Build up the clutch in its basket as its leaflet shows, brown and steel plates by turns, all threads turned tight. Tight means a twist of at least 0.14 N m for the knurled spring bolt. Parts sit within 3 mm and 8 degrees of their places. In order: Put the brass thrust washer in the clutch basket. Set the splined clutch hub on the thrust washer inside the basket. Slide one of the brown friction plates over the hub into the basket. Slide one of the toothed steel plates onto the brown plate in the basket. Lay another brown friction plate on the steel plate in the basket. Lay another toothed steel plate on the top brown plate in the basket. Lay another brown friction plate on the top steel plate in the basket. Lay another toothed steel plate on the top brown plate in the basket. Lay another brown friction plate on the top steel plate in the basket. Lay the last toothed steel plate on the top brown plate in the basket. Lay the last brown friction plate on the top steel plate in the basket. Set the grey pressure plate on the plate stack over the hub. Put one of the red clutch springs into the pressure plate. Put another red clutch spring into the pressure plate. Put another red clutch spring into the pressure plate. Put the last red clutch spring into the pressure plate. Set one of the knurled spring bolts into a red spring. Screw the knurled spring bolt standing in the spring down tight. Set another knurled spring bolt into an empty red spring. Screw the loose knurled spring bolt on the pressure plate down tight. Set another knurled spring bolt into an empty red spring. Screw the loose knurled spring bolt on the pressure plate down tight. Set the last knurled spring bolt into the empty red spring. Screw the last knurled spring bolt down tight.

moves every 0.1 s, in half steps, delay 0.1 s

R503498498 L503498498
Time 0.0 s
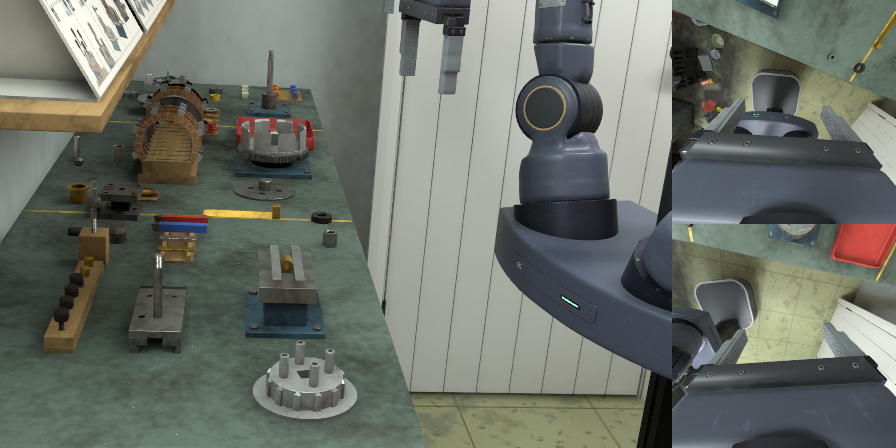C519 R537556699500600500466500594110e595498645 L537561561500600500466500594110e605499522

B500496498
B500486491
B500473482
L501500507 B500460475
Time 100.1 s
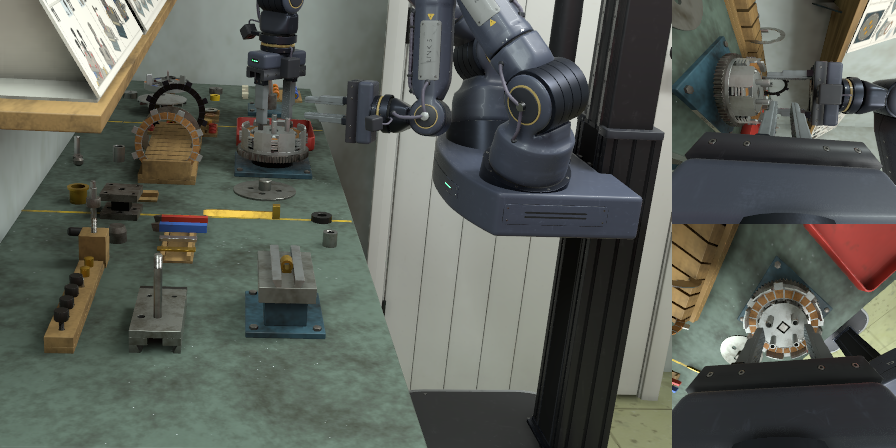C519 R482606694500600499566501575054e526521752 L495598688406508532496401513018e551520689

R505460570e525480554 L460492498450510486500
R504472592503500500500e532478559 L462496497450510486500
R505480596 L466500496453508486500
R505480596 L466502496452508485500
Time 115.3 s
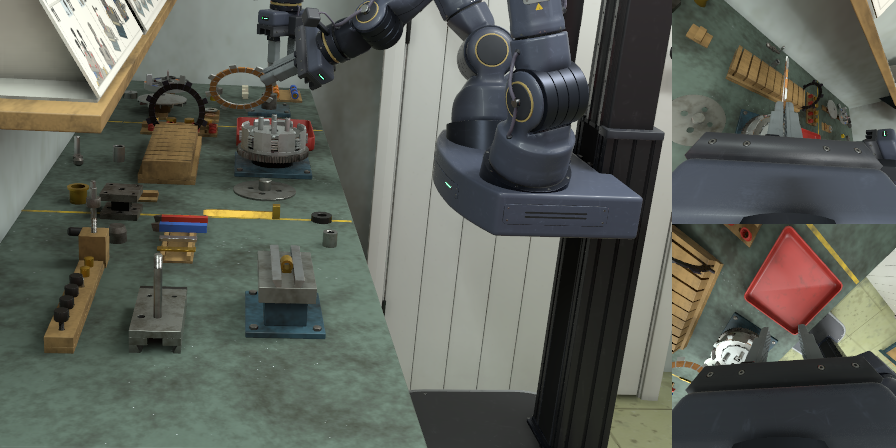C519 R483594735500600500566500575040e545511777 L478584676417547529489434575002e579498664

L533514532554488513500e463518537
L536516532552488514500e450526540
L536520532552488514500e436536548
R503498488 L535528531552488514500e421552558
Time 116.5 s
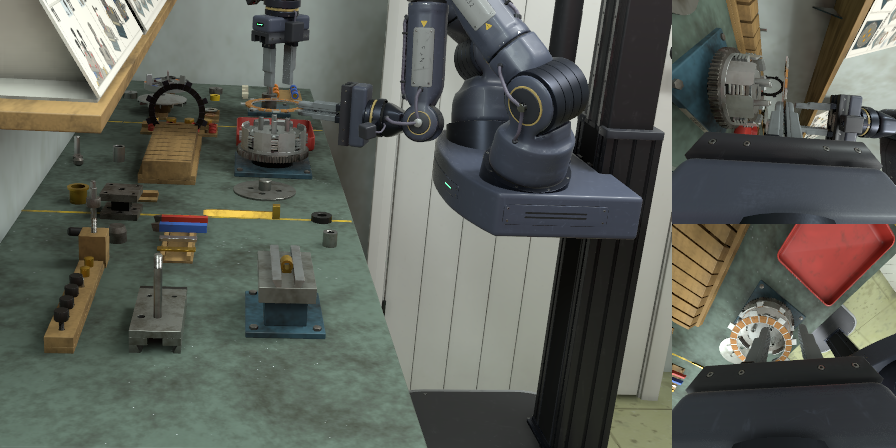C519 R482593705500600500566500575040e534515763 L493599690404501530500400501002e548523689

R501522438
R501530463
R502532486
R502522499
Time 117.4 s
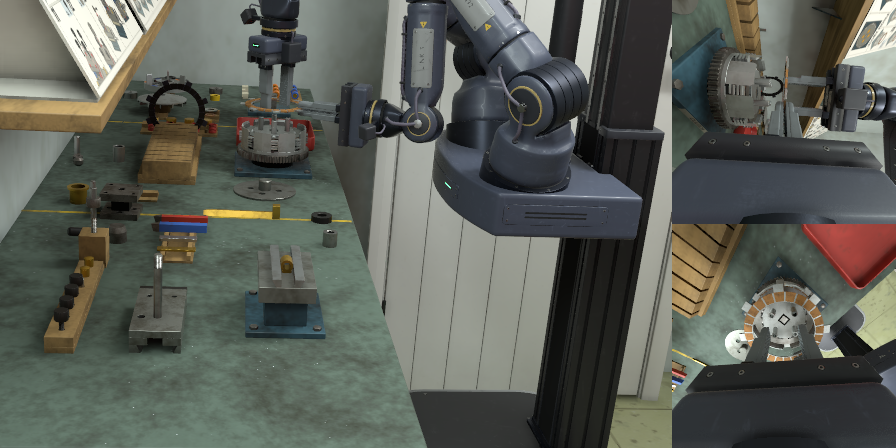C519 R482601693500600500566500575040e528520752 L493600690404500530500400500002e548523689

hold
hold
hold
hold
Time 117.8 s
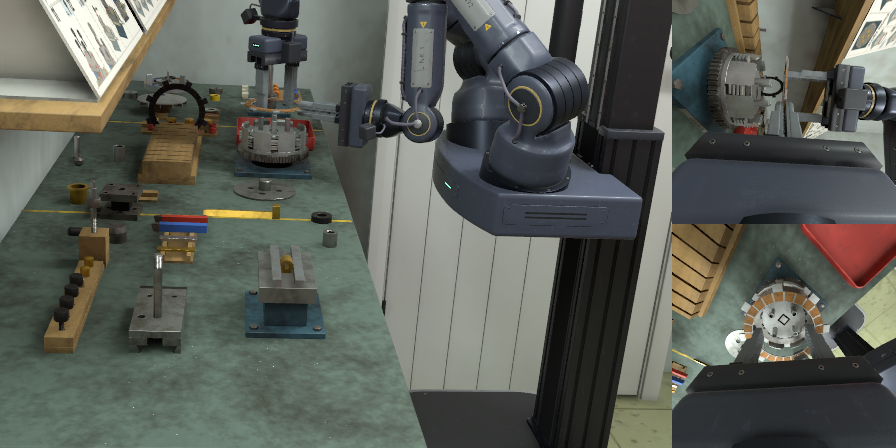C519 R482601693500600500566500575066e528520752 L493600690404500530500400500002e548523689

hold
hold
L503498500500500500516
hold
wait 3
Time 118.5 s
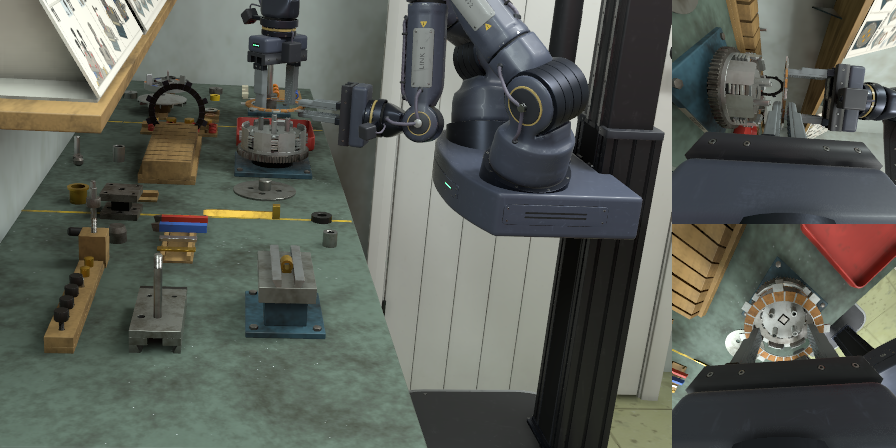C519 R482601693500600500566500575067e528520752 L493599690404500530500400500016e548523689

hold
L504498499
L515498496
R502502499 L525500493
R502516499e488510504 L528500490
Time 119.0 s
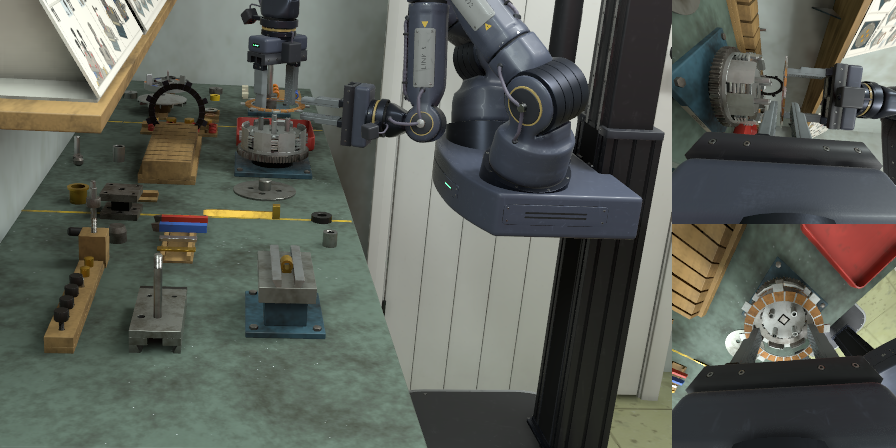C519 R482601693500600500566500575067e528520752 L495599689404500530500400500018e548523689

R502530499 L527498492
R500538500 L516498495
R502536499
R502530499
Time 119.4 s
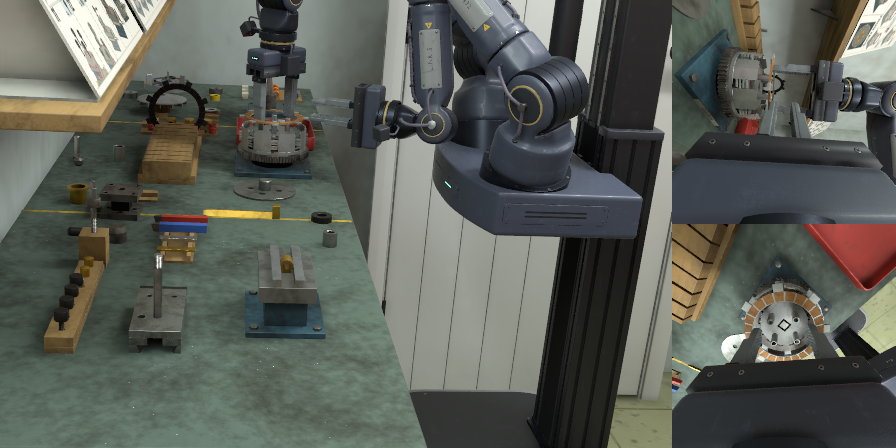C519 R481608693500600500566500575067e526522752 L499599688405500530500400500018e547524690

R503522500
hold
hold
hold
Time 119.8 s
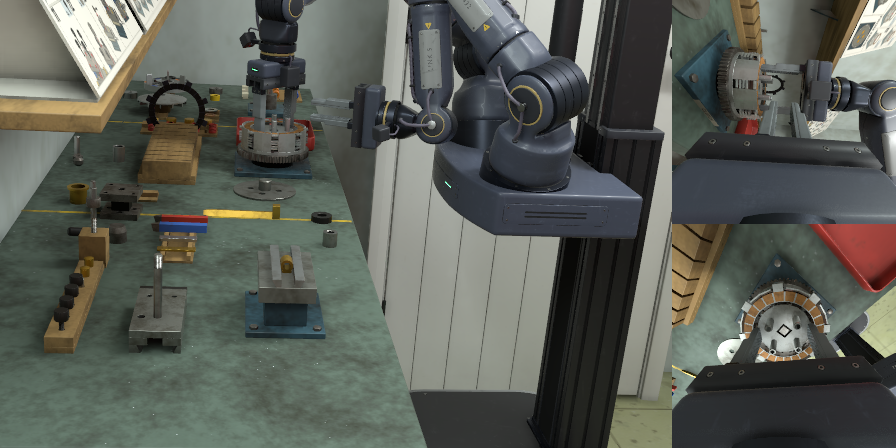C519 R482612693500600500566500575067e524523752 L499599688404500530500400500018e547524690

hold
R502498499500500500490
hold
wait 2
R503500500
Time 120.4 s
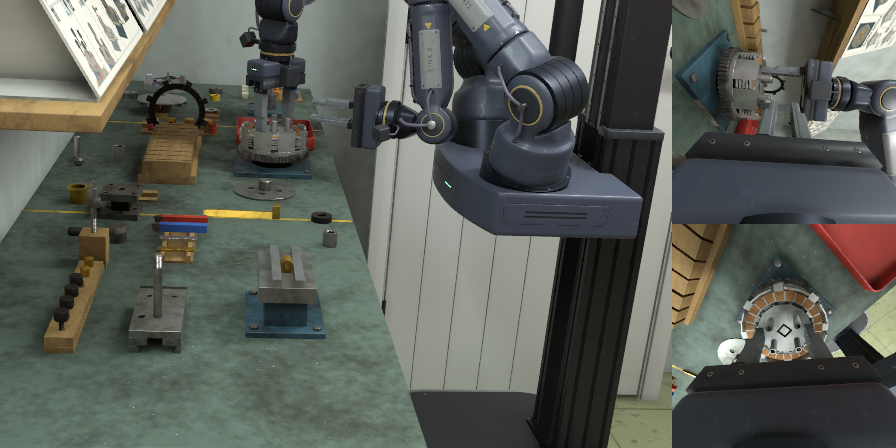C519 R482611693500600500566500575057e525523752 L499599688405500530500400500018e547524690

hold
hold
R500494500500500500484 L502498499497500500512
R502478499 L498498491489498493500
R500460503500498503500 L493496482479498483500
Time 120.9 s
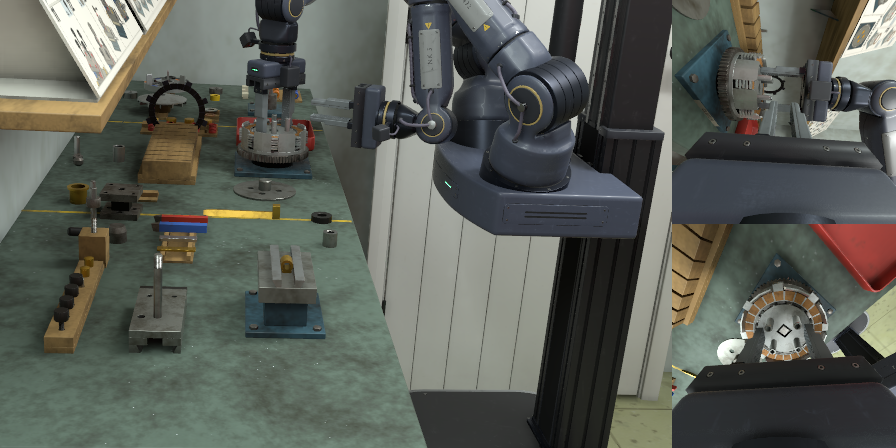C519 R482611693500600500566500575057e525523752 L499599688404501530500400501018e547524690

R491450520501490507500 L490492472472498474500
R480448542504480512500 L488492466464496468500e601410434
R467464567508470519500 L487492462460496466500e612416429
R457490583509464524500 L490494462461496464500e604436432
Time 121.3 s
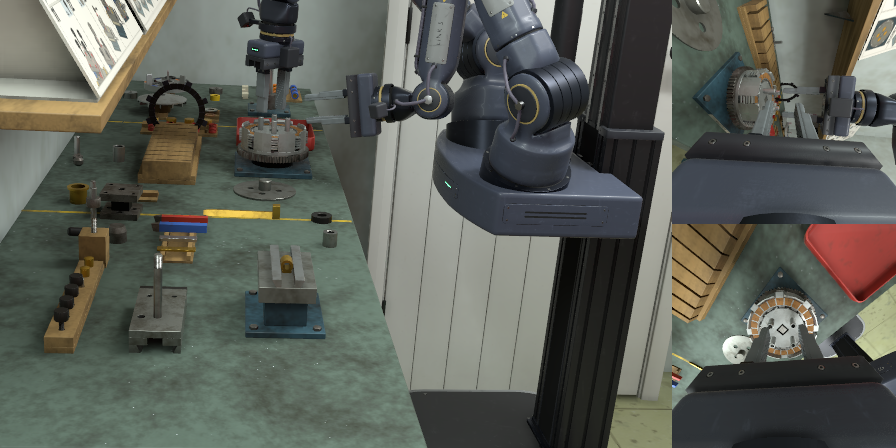C519 R479602698495600501560502580041e529519755 L496598683406523525482404521030e562508680

R450510588509462524500 L489494460461496464500e591456448
R452522587509464524500 L489492460460496463500
R453528586506464523500 L492492461460496463500
R455532585506464523500 L493492459461496464500
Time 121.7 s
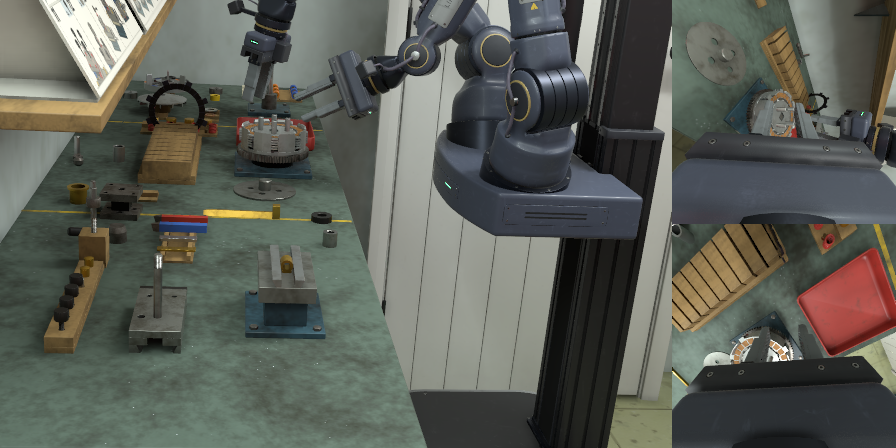C519 R468603716477597503536505593041e533517766 L493597674415552512459422546030e582498669

R457534583507466522500e506510549 L493492459461496464500
R455536582507468522500 L492490458461496464500
R456538579507468522500 L491490456461496464500
R462536571508470519500 L493490457461496464500
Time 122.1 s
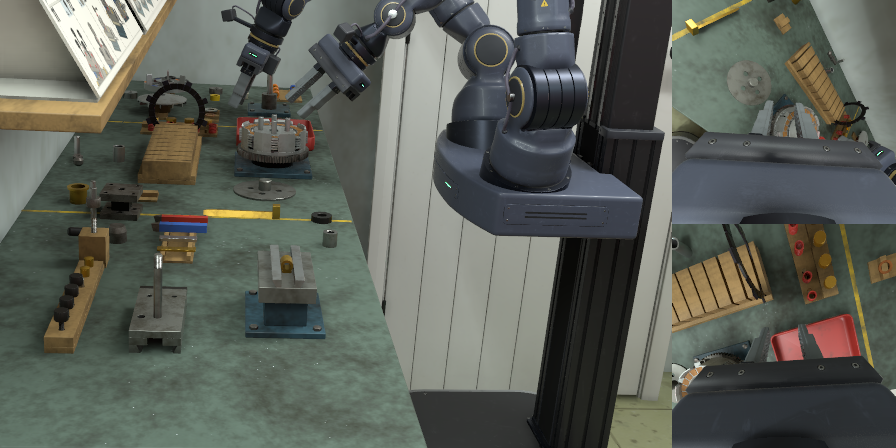C519 R458611734461592500509504599041e535518777 L491594665432573492440451564030e588498674

R471528554504478515500 L493490457463496463500
R482520538503486510500 L492496458466498461500
R491510517502494506500 L488518469483502460500
L485540478503506459500
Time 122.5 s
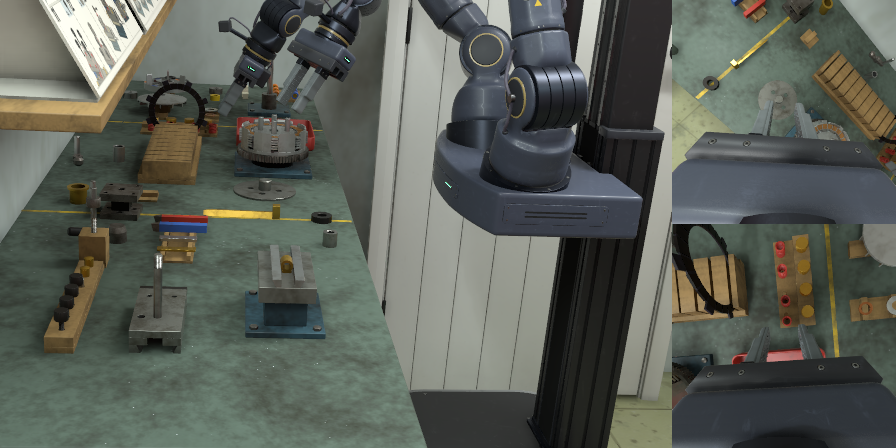C519 R451617747451587495492501600041e535521783 L489593657455584469431489571030e581502682

L483556488520508461500
L480564498530510461500
L481570502532510464500
L483574501531508468500
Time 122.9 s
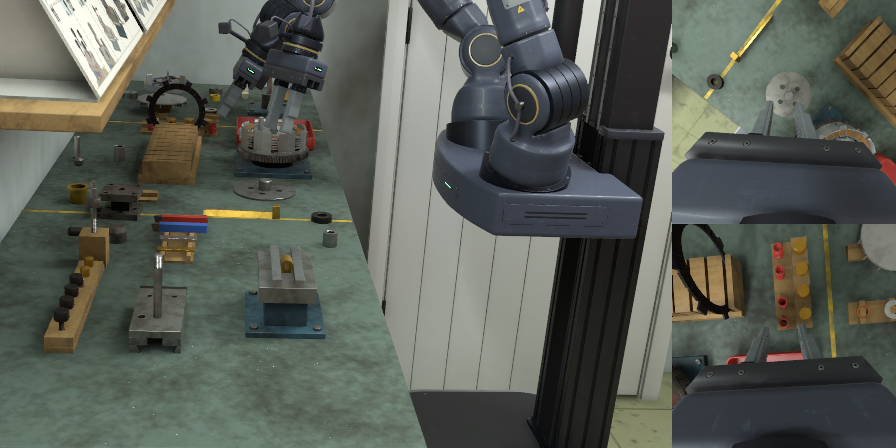C519 R451618748450587495491500600041e535522783 L484604654481596481434502575030e562505670

L487564500524506476500
L493548501516504485500
L500526500508502494500
hold
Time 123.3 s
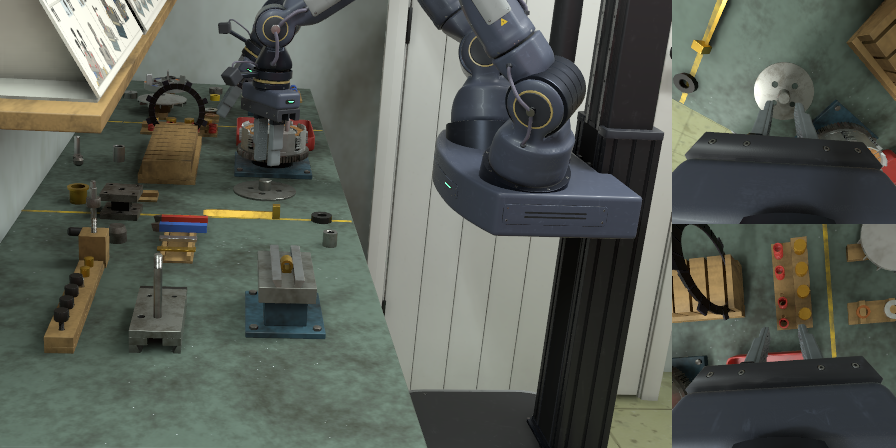C519 R451618747450587495491500600041e535521783 L481618654499600499438500578030e545514661

hold
hold
L500510497500500500510
R502498499 L498524497500498500500
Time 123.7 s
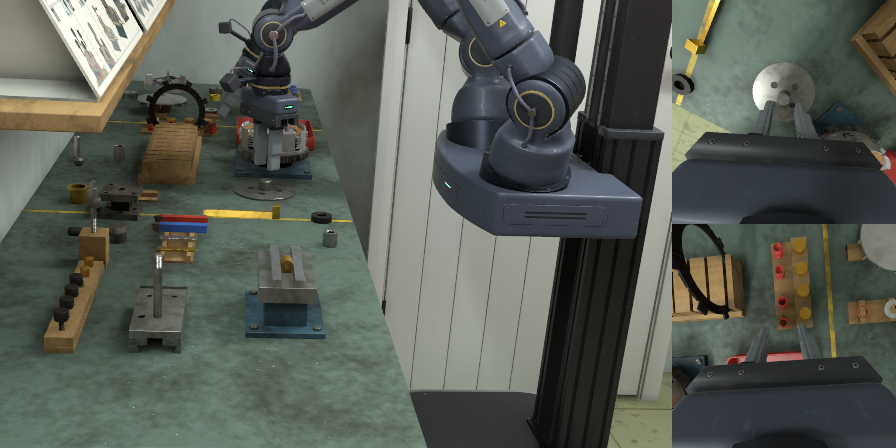C519 R451618748450587495491500600041e535521783 L481619654500600500438500578030e545514661

L498530497
L500530497
L503526498
L503522500
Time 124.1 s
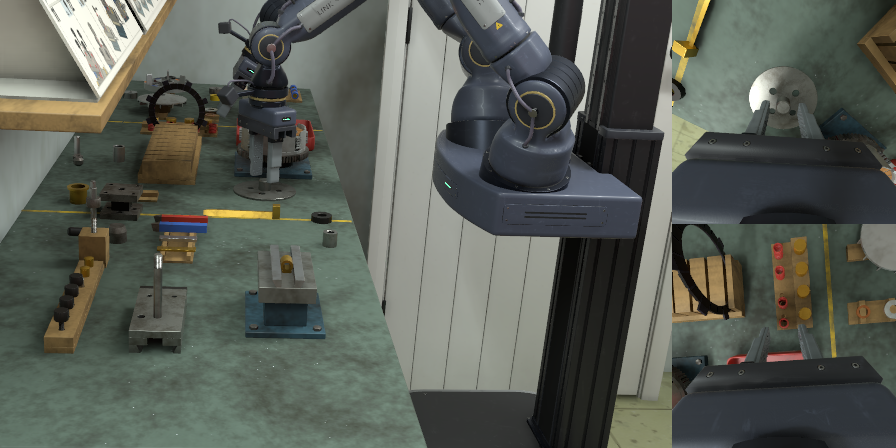C519 R451618747450587495491500600041e535521783 L480625654500600500437500578040e542517661

L503514500
hold
hold
hold
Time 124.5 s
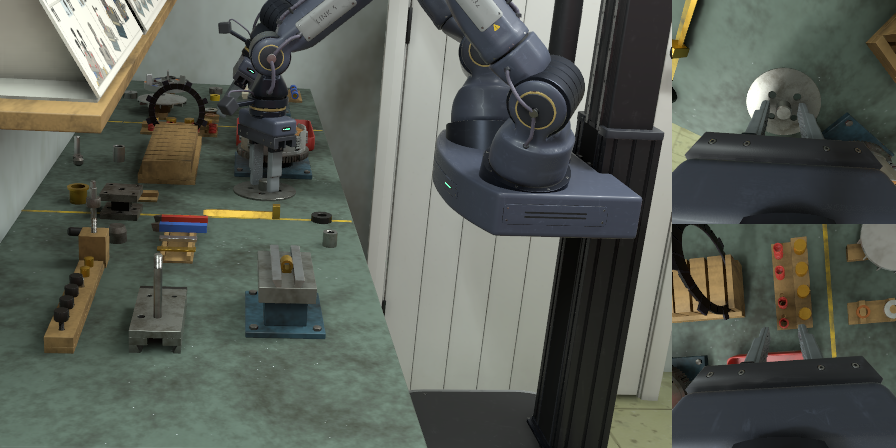C519 R451618747450587495491500600041e535521783 L481628654500600500437500578040e540519661

L502498499500500500460
hold
hold
hold
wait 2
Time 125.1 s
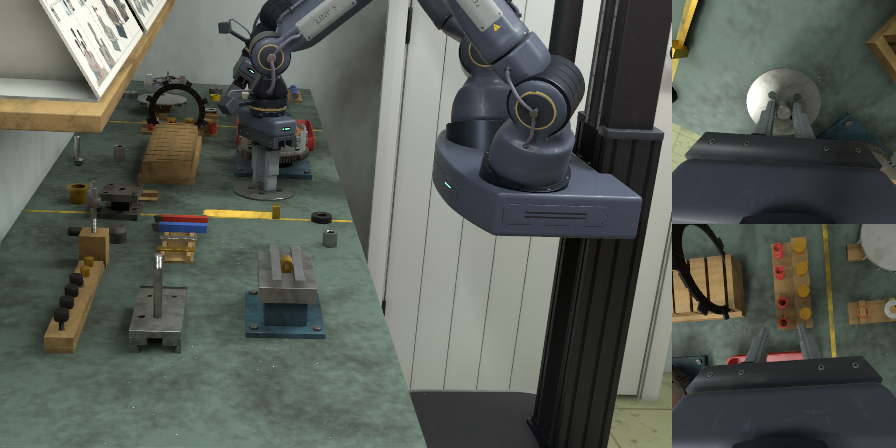C519 R451618747450587495491500600041e535521783 L481628654500600500437500578022e540519661

L502488499
L503468500
L501444507501508502500
L502420519500522500500
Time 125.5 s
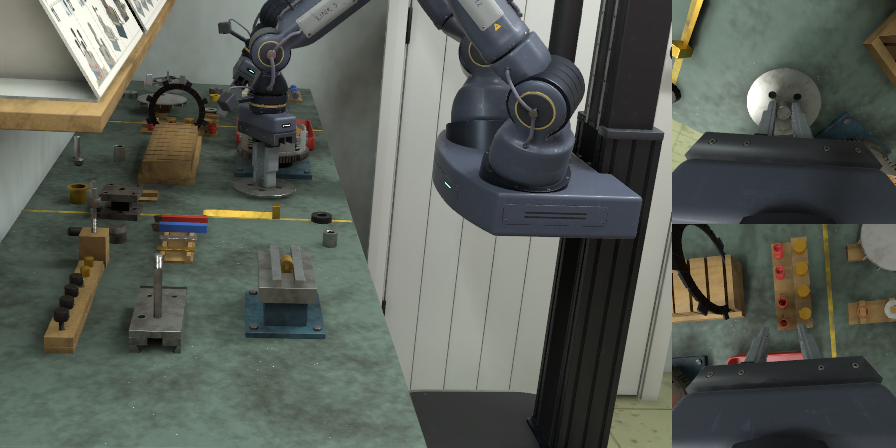C519 R451618747450587495491500600041e535521783 L481625654500600500437500578021e542517661

L504410530500534500500
L504412537500542500500
L504426540500548500500
L502444544500550500500
